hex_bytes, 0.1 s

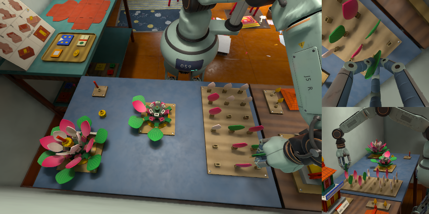R 330 527 113, 4 99 14, 10 13 -99, 0, tips 0 -9 147, 5 4 147, -7 5 146. Base. Camera 652, -1 86 51, 100 1 0

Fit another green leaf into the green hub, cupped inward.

7717957F589B793775FFF800800800800800800800800800800800800
